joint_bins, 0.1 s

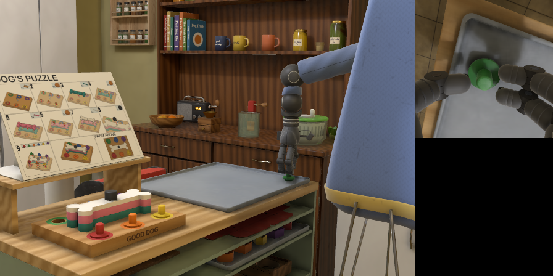R joints 111 73 -128 107 -71 0 19, 623 -592 915, 0 0 -100, -22 97 0, 30, tips 0 -27 158, 15 26 160, -15 25 160. Torso joints 766. Base. Camera -245 1116 1338, 58 -80 -15, -81 -59 1

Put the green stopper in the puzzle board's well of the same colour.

127 128 128 128 129 128 128 33 128 128 128 128 128 128 128 128 128 128 128 128 128
